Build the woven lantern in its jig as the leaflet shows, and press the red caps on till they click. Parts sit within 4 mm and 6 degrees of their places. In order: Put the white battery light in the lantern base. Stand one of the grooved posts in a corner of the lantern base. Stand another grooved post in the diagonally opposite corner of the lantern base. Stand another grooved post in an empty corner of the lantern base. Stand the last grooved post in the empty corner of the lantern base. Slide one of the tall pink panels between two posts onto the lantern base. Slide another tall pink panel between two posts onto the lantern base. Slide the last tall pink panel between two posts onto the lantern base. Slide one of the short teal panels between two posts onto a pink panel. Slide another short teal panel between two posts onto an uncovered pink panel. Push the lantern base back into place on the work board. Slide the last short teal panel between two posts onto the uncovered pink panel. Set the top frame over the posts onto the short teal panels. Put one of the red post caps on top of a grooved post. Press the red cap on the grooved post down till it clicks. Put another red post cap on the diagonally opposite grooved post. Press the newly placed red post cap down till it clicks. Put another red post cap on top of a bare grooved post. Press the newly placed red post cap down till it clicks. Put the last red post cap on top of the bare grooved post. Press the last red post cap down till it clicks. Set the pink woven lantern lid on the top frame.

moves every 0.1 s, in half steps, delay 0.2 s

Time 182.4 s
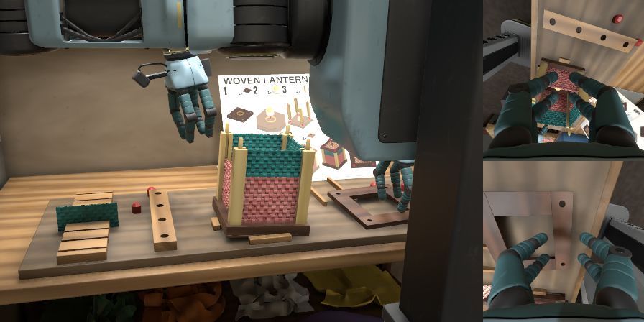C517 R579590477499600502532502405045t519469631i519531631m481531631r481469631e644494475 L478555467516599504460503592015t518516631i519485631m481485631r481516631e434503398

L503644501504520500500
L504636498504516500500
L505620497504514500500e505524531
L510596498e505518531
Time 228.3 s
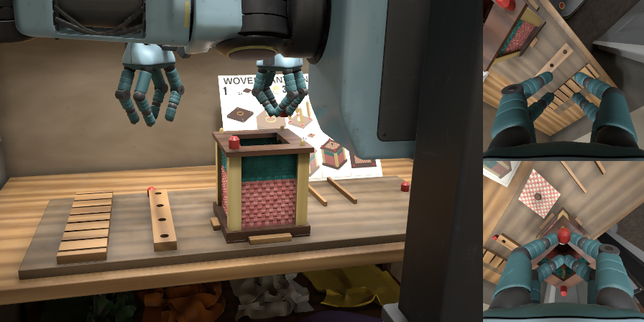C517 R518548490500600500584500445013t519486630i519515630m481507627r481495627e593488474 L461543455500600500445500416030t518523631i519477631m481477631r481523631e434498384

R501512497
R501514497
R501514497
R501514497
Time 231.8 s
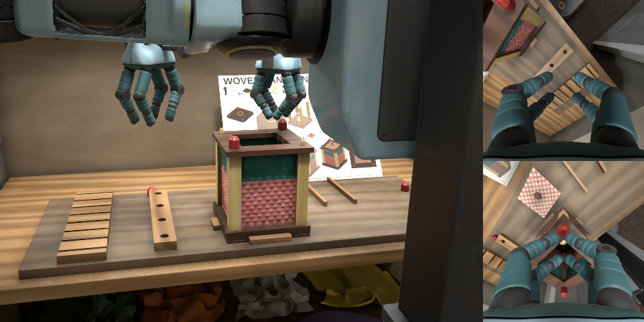C517 R518549489500600500584500445004t519488629i519509628m481508628r481492628e593489474 L461543455500600500445500416030t518523631i519477631m481477631r481523631e434498384

Rt500504500
Rt500505500i500495500m500495500r500505500
Ri500495500m500496500r500504500
Rt500504500i500495499m500496500r500504500
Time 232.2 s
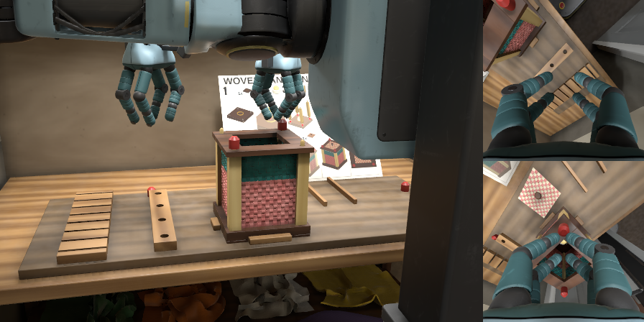C517 R517549489500600500584500445007t519488631i519511631m481510631r481490631e593489474 L461543455500600500445500416030t518523631i519477631m481477631r481523631e434498384

Rt500504500i500496500m500496500r500504500
Rt500505500
R504502498t500505498i500492497m500492497r500508497
R504508498t500508496i500486493m500486493r500514493
R504514498t500503498i500492497m500493497r500507497
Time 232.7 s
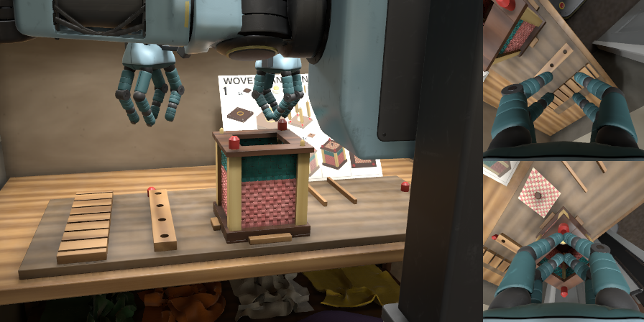C517 R517549489500600500584500445000t519493631i519507632m481507632r481493632e593488474 L461543455500600500445500416030t518523631i519477631m481477631r481523631e434498384

R502516499t500503499
R502516499i500494498m500494498r500506498
R504518498t500506498i500490496m500490496r500510496
R504520498
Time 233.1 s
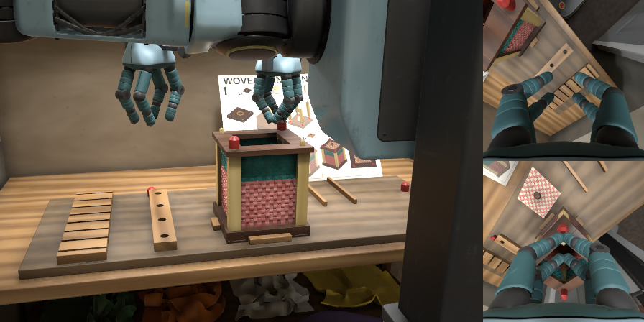C517 R518550489500600500584500445000t519493631i519506631m481506631r481494631e593489474 L461543455500600500445500416030t518523631i519477631m481477631r481523631e434498384

R502520499
hold
hold
R502498499t500505498i500491496m500492496r500508496
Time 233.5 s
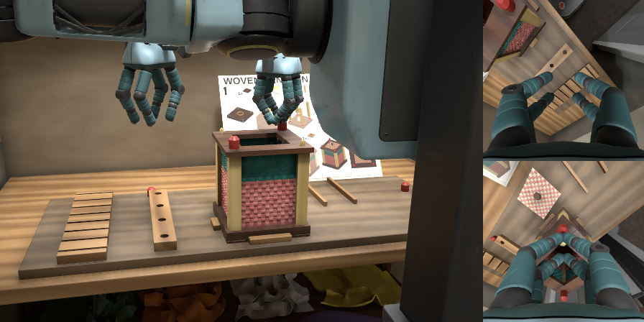C517 R518551489500600501584501445000t519493631i519506631m481506632r481494632e593489474 L462543454500600500445500416030t518523631i519477631m481477631r481523631e434498384

R504478500t500499499i500499498m500499498r500501498
R515460504t500492500i500508499m500508499r500492499
R532452507t500495500i500507500m500506500r500494500
R568470519t500486500i500516500m500516500r500484500
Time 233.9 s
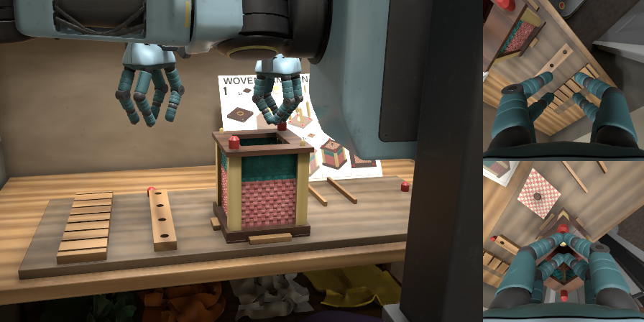C517 R518550489500600501584500445000t519493631i519505631m481506631r481494631e592489474 L461544455500600500445500416030t518523631i519477631m481477631r481523631e434498384

R602500534t500489500
R624530544
R631554549i500505500
R629568546
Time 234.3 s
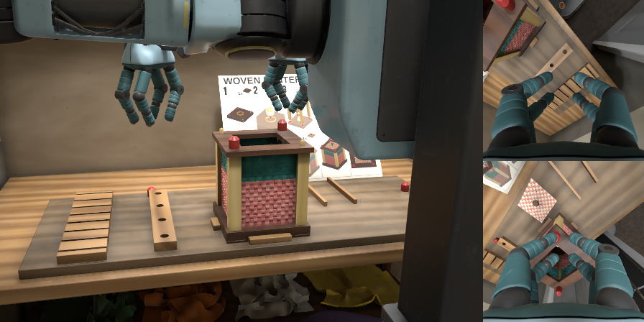C517 R526545492500600501584501445021t519481631i519518631m481518631r481482631e602486477 L461543454500600500445500416030t518523631i519477631m481477631r481523631e435498384

R627576545
R626576543
R626578543
R626580543
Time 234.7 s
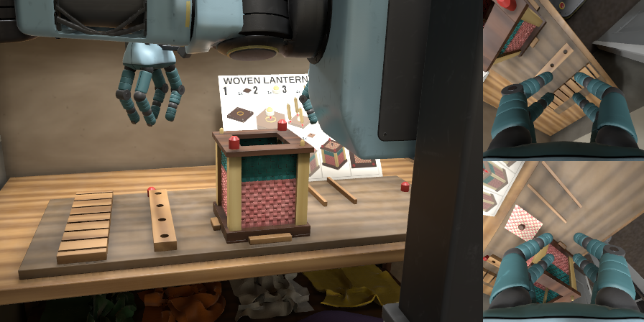C517 R547555501499600500584501445029t519477631i519522631m481523631r481477631e621490480 L462543455500600500445500416030t518523631i519477631m481477631r481523631e435498384

R626580543
R624580544e573530481
R624580544e564530481
R621578543e559530479
